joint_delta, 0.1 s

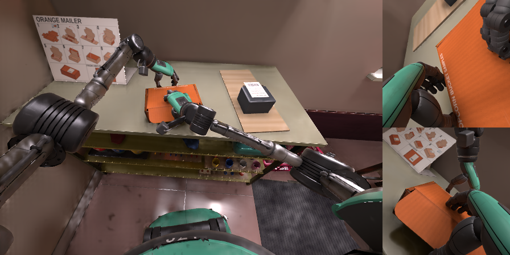R joints 45 33 -58 120 1 -60 56, 524 19 68, 43 23 -88, 83 29 48, 90, tips 15 -5 124, 21 100 125, 4 100 125, -13 101 122, -28 99 105. L joints 79 4 -40 37 66 -72 -65, 695 36 65, 18 6 -98, -19 98 3, 49, tips 13 -15 123, 21 -79 125, 4 -79 126, -13 -80 122, -27 -82 110. Torso joints 217. Base. Head -7 44. Camera 148 -10 439, 60 -9 -79, -12 -99 2

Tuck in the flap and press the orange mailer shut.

R505499502488505508496485t496525502i500499500m500499501r500499500l499502499 L491505498522500493509501t514501500i503501500m500500500r500500500l501499500 B500500500
